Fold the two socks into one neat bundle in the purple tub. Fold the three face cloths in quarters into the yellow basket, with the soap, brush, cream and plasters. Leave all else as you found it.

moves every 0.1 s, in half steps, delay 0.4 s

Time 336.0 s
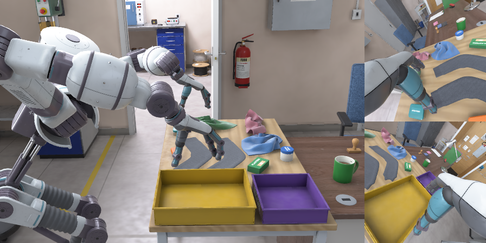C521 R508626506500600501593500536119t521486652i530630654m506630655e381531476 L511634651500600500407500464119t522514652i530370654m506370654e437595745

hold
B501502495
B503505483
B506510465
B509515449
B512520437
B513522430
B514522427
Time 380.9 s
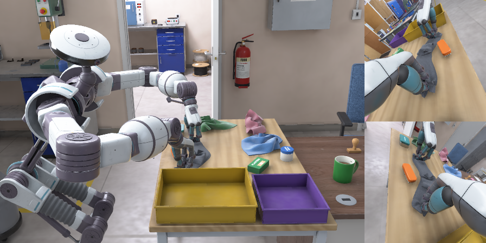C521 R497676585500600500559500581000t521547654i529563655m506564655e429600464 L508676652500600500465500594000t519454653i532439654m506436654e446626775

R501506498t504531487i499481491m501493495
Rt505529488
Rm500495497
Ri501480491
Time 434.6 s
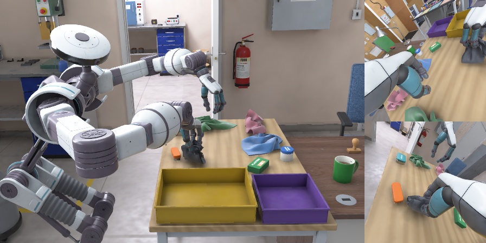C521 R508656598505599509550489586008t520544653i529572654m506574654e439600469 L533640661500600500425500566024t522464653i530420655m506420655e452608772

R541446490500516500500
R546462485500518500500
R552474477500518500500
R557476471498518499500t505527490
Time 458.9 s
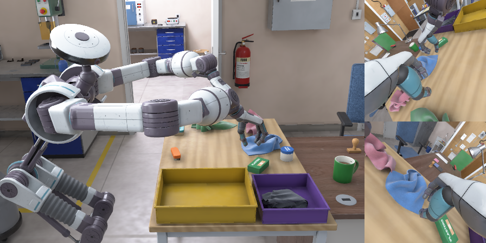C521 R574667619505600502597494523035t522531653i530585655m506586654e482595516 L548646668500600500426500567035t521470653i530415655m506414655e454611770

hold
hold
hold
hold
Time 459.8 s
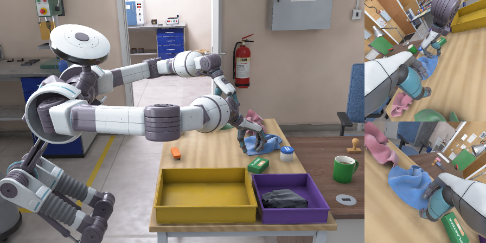C521 R574674619506600502597494523035t522531653i530585655m506586654e482598516 L551646671500600499431500572035t521470653i530415655m506414655e455612769

R500506500
R500506500
R500508500
hold
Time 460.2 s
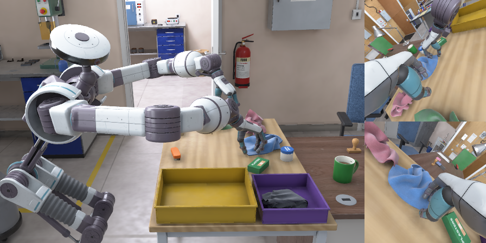C521 R574676619506600502597494523035t522531653i530585655m506586654e483599517 L551646671500600499431500572035t521470653i530415655m506414655e455612769

hold
Rt500502500i500497500m500497500
R503506499t500504500i500495500m500495500
R504508500
Ri500495500m500495500
R504508500t500504500i500495500m500495500
R506506501i500495500m500495500
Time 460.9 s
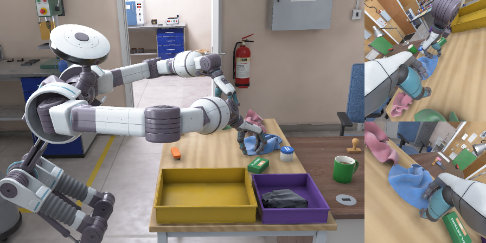C521 R574676619506600502597494523033t521531653i530584655m506585654e483600517 L550645671500600499431501572035t521470653i530415655m506414655e455612769

Rt500505500i500495500m500495500
R504508502t500505500i500495500m500495500
R504508500t500505500i500495500m500495500
R504508500t500506500i500494500m500495500
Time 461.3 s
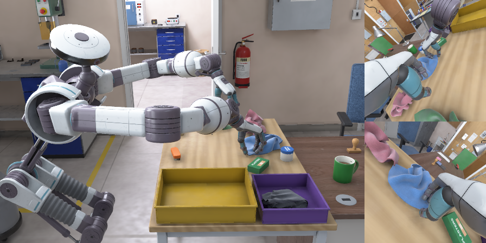C521 R575676620506600502597494523023t522534653i530577655m506578654e483600517 L550645671500600499431501572035t521470653i530415655m506414655e455612769

R506508501t500507500i500494500m500495500 L502502501
Rt500507500i500494500m500495500
R504508500t500508499i500493499m500495499
R505508498t501510499i500492499m500494500
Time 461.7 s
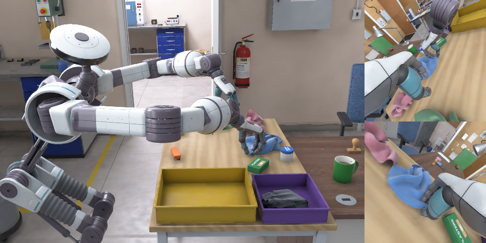C521 R575676620506600502597494523016t521536654i530572655m506573655e483600518 L550645671500600499431501572035t521470653i530415655m506414655e455612769

R507508499t501505499m500495500
Ri500498499m500495500
R504508500t501509498i500494498m500499499
Rt502520494i499488495m500496497
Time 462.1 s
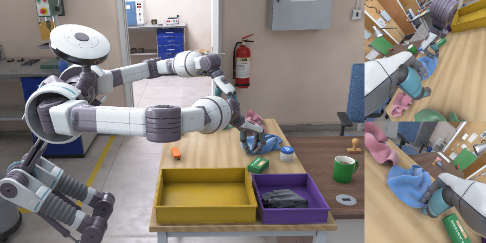C521 R576676620506600502597494523005t521541654i530566656m506566654e483600518 L550645671500600499431501572035t521470653i530415655m506414655e455612769

Rt503531489i499482492m501494496
Rt504534487i499480491m501492496
hold
R502506496
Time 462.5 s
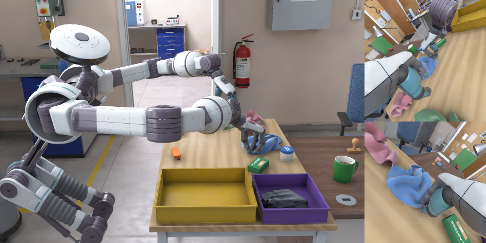C521 R577676620506600502597494523000t521541654i529562654m506562653e484600518 L550645671500600499431501572035t521470653i530415655m506414655e455612769

hold
hold
hold
R499496497
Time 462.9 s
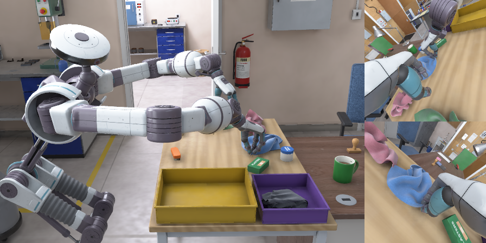C521 R577676620506600502597494523000t520543654i527563655m507560653e484600518 L550645671500600499431501572035t521470653i530415655m506414655e455612769

R496490495
R492482494
R488476492
R482476491499500497500
R476482490
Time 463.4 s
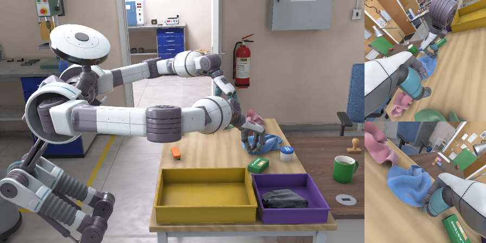C521 R576675620506600502597494523000t520543654i527563655m507560653e483600518 L551646671500600499431500572035t521470653i530415655m506414655e455612769

R473490486499500497500
R470492485502500496500e484490474
R466494483502500496500
R464492482500500496500
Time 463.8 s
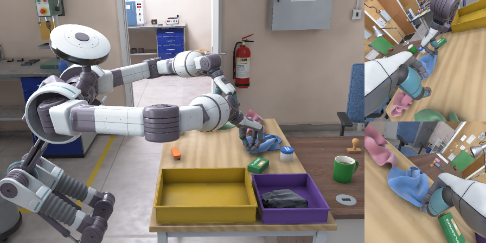C521 R573671618507600502597492523000t520543654i527564655m507560653e481598514 L550645671500600499431501572035t521470653i530415655m506414655e455612769

R461494480
R459496479499500497500
R461498480501500498500
R463500481502500496500e478500469
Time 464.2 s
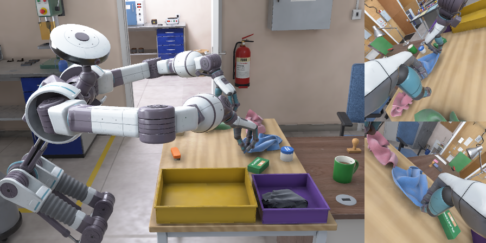C521 R566669615511599502597489523000t520543654i527564655m507560653e477597508 L551646671500600499431501572035t521470653i530415655m506414655e455612769

R469500486e481494475
R476500490
R487500495
hold
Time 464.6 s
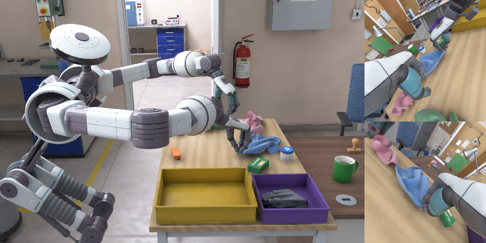C521 R558669610514599503596486523000t520544654i527564655m507560653e473597501 L551646671500600499431501572035t521470653i530415655m506414655e455612769

hold
hold
hold
L510502503
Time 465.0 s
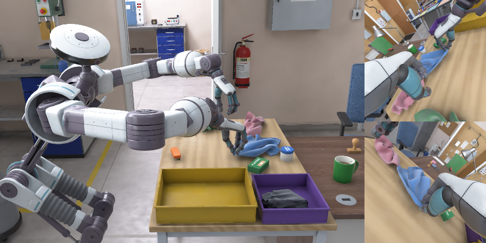C521 R555669609513599503596486523000t520544654i527564655m507560653e471597499 L551646671500600499431500572035t521470653i530415655m506414655e455612769

L523504507
L537508512
L545512514
L551518515
L553522516
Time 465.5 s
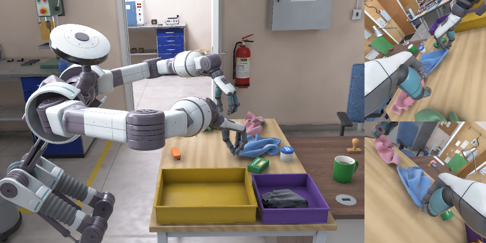C521 R555669609513599503596486523000t520544654i527564655m507560653e471596499 L553646671500600499431500572035t521470653i530415655m506414655e455612769

L553526516
L548528516e518508482
L544532516501500498500e517506484
L540532514
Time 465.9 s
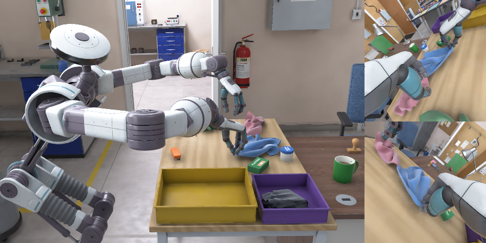C521 R555669609513599503596486523000t520544654i527564655m507560653e471596499 L563649674499600499431500572035t521470653i530415655m506414655e460614765

L533536510
L530536511
L524540510
L522544509
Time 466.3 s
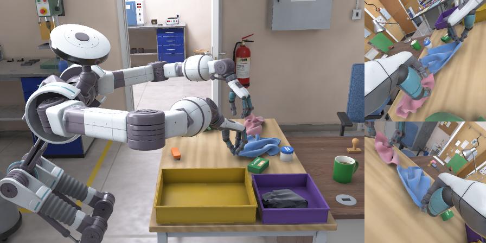C521 R555669609513599503596486523000t520544654i527564655m507560653e471597499 L571655677500600499431500572035t521470653i530415655m506414655e464616761

L516546508
L512544506503502499500
L507538504e502508496
L505528503
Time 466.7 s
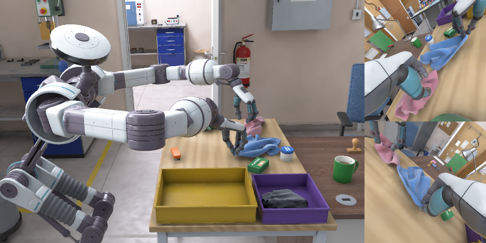C521 R555669609513599503596486523000t520544654i527564655m507560653e471597499 L577663679500600499431500572035t521470653i530415655m506414655e465620759

hold
L500506500
hold
hold
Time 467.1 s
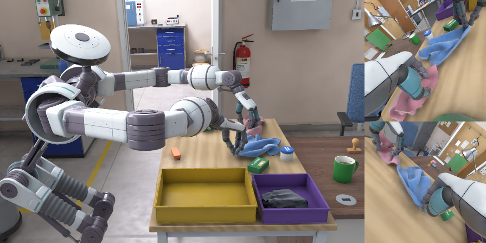C521 R555669609513599503596486523000t520544654i527564655m507560653e471597499 L579671680500600500431500573035t521470653i530415655m506414655e466623758

hold
L500502500
L500506500
L500508500
L500510500
L500510500
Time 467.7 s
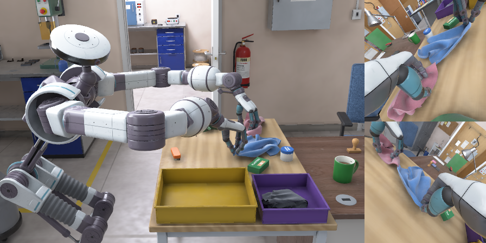C521 R555669609513599503596486523000t520544654i527564655m507560653e471597499 L579672680500600500431500573035t521470653i530415655m506414655e466623757

L500510500
L500508500
L500508500
L500508500
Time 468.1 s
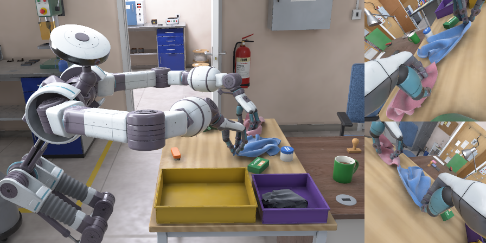C521 R555669609513599503596486523000t520544654i527564655m507560653e471597499 L579674681500600500431500573035t521470653i530415655m506414654e466624757

L500508500
L500508500
hold
hold
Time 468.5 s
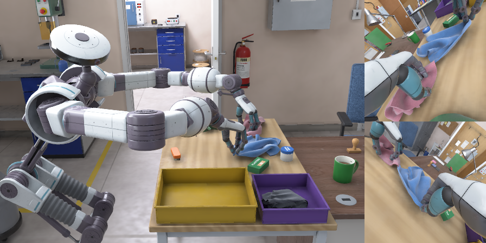C521 R555669609513599503596486523000t520544654i527564655m507560653e471597499 L579675681500600500431500573034t521470653i530415655m506415654e466624757

R496500498 Lm500498501
R493500496 L500508500
R489498495 Li500499499
R486500493 Lm501498501
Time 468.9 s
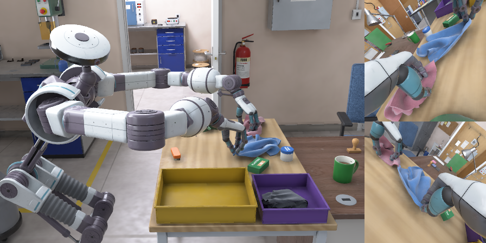C521 R555669609513599503596486523000t520544654i527564655m507560653e471597499 L579675680501600500431500573034t521470653i530415655m506415654e466625757

R481500493 L499508502
R478500491
R476498490 Li500500501m500497502
R477500488e486494484 L498510499t500499500i500499500m500498501
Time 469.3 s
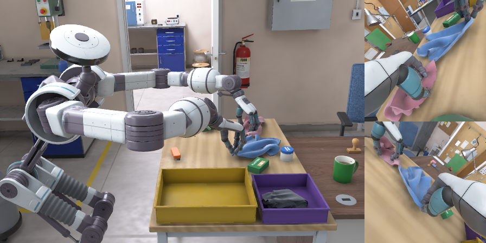C521 R552668608513599503596486523000t520544654i527564655m507560653e470597497 L579675680501600500431501573035t521470653i530414654m506415654e466625757

R477500488 Lt500496499i500501500m499500500
R479500489 Lt500494499i500502499m500501500
R479500489 Li500502500
R479500489
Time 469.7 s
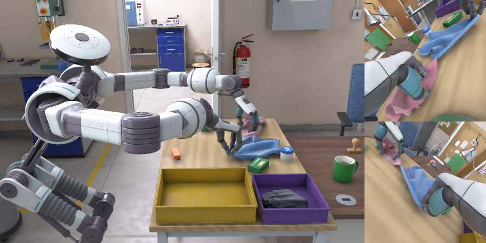C521 R548668606514599503596486523000t520544654i527564655m507560653e467597494 L579676680501600500431501573035t521470653i530414655m506415654e466625758

R480500490 Lm500500501
R481500493 Lt500501500
R486500493
R489500495 L501510503t500502501i500499500
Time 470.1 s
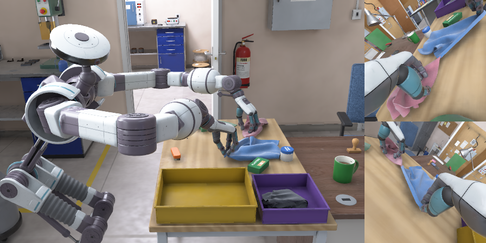C521 R543668604514599503596486523000t520544654i527564655m507560653e464597491 L579676680501600500431501573028t522464652i530416654m506416653e466625758

Lt500502501
hold
hold
Lt500501500
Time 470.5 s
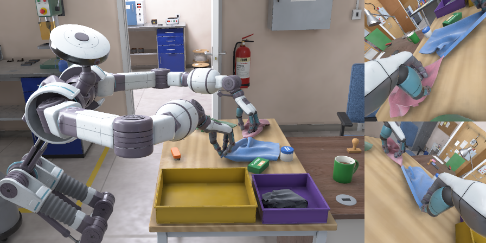C521 R540668602514599503596486523000t520544654i527564655m507560653e462597489 L579676680501600500432501573028t521465652i530416654m506417653e466625757

hold
hold
L500514504i500499500
L500518504
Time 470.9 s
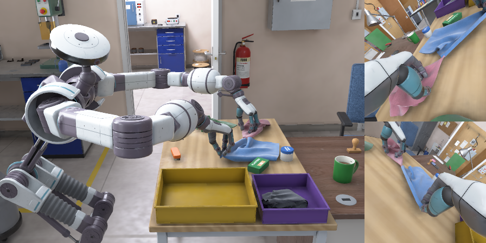C521 R540668602513599503596486523000t520544654i527564655m507560653e462597488 L579676680501600500432501573030t521467653i530415654m506417653e466625757

L500518504
L500518504
L500520504
hold
L500522504
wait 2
R503500499
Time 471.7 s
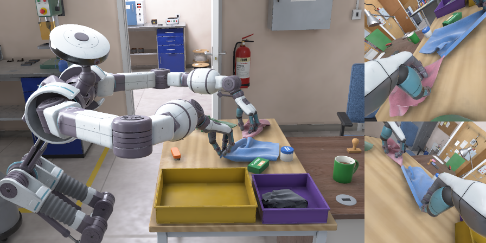C521 R540668602513599503596486523000t520544654i527564655m507560653e462597488 L579676680502600500432501573031t521467653i530415654m506417652e466625757

R501498498
R497496496
R496494495e494492495
R496492494e492486494
R496492494
R495492493
R495494493
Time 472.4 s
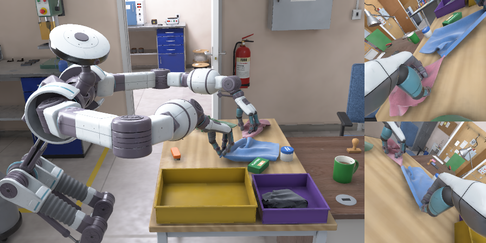C521 R539667602514599503596486523000t520544654i527564655m507560653e462597488 L579676680502600500432501573031t521467653i530415654m506417652e466625757

R495494493 L500522504
R496494494
R495492493i501477490
R496492491
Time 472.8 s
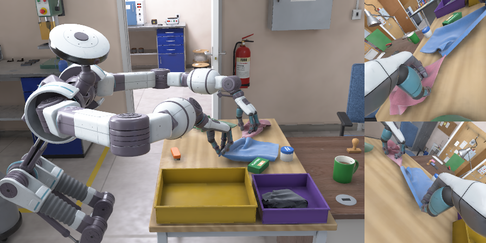C521 R538665601514599503596486523000t520544654i527564655m507560653e460595487 L579676680502600500432501573031t521467653i530415654m506417652e466625757

R496492491
R497492492
R495492493
R495492493
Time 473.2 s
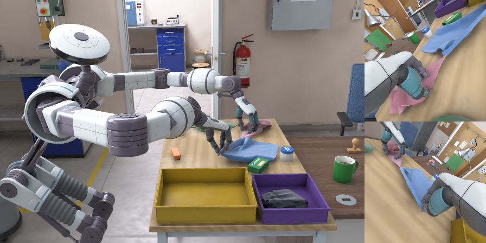C521 R537663600514599503596486523000t521547653i530564655m507561653e459594485 L579676680502600500432501573030t521467653i530415654m506417652e466625757

R496494491
R497496492t503527489
hold
hold
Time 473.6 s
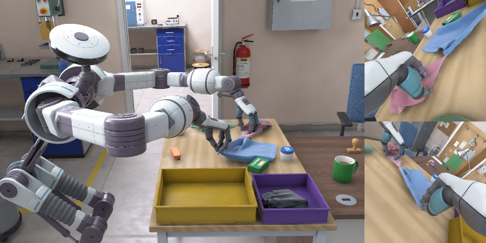C521 R535661599514599503596486523000t521548653i531565656m507562654e458594484 L579676680502600500432501573029t522466653i530415654m506418652e466625757

hold
hold
Rm500492496 L501526507
L501530507
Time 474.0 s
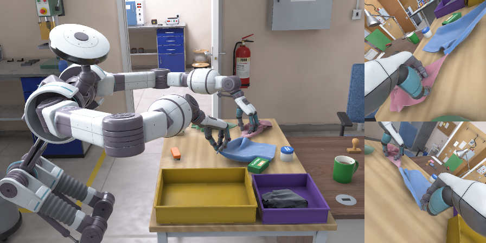C521 R535660598514599503596486523000t522549653i531565656m506562654e457594484 L579676680502600499432502573029t522466653i530415654m506418652e466625757

L501532507
hold
hold
L503534508
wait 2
L501536507
hold
Li500499501
hold
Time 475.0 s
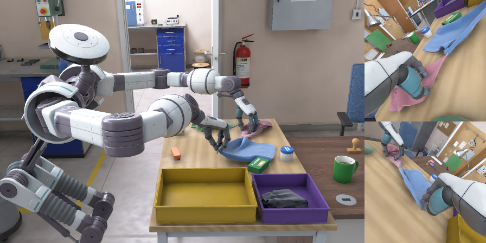C521 R535660598514599503596486523000t522549653i531565656m506562654e457594484 L579676679502600500432502573029t522466653i530416654m506418652e466626757

hold
R500502496
R499498493
R496496491
R496496489
R495496488
R495496488t503526489
R495496488
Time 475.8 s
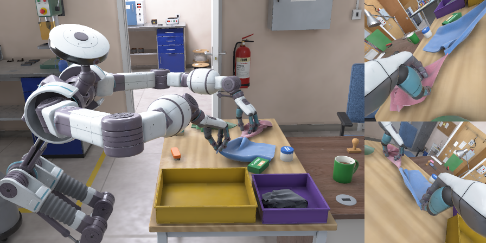C521 R534659598514599503596486523000t522549653i531566656m506562654e456593483 L579676679502600499432502573028t522466653i530416654m506418652e466626757

R495496488
R496494487
R494494486
R494494486
